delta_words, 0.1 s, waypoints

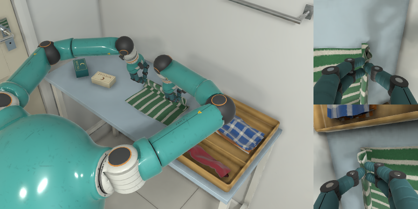R 94 880 1001, 28 91 32, -60 42 -68, 0, tips 0 -10 146, 12 5 147, -12 6 147. L -52 879 1126, 28 90 32, 59 -43 68, 0, tips 0 6 146, 12 -9 147, -12 -8 147. Base. Camera 966, 1 68 73, 100 -1 0

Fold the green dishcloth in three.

R left 21 down 23 near 24 tipnear 1 open 1t500515493i500489495m500488495 L left 20 down 25 near 24 tipleft 1t500485493i500509496m500512495 B500501500
